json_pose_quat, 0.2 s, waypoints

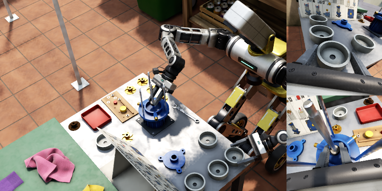R 587 -153 147, 75 1 -67, 1 -100 0, 27. L 464 262 32, 82 -48 -32, -50 -86 0, 86. Base. Camera 1283 850 1438, -38 -59 -71, -78 62 -10
{"right": {"position": [0.587, -0.153, 0.147], "rotation": [0.001, -0.913, -0.004, -0.409], "gripper": 0.027}, "left": {"position": [0.464, 0.262, 0.032], "rotation": [0.151, 0.785, -0.213, 0.561], "gripper": 0.086}, "base": [0.000, 0.000, 0.000]}

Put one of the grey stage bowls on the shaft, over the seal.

{"right": {"position": [0.587, -0.153, 0.125], "gripper": 0.021}, "left": {"position": [0.463, 0.261, 0.032], "rotation": [0.150, 0.786, -0.213, 0.561], "gripper": 0.083}}
